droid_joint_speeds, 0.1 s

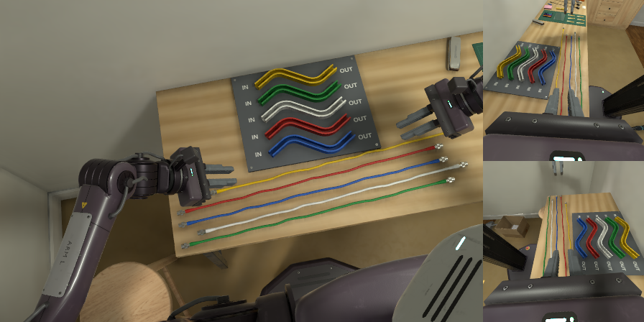R joints 56 70 -73 101 -56 32 -153, 426 -184 201, -7 76 -64, 100 8 0, 17. L joints 3 71 -17 111 -61 23 -152, 393 209 201, 7 -76 -64, -100 -9 0, 17. Torso joints 813. Base. Camera 110 169 1112, 32 1 -95, -16 -98 -6

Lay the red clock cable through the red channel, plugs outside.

[-0.01, -0.02, -0.01, -0.04, 0.00, 0.00, -0.03, 0.85, 0.09, -0.04, -0.07, -0.04, -0.03, -0.02, -0.02, 0.85, -0.090, 0.000, 0.000, 0.00]
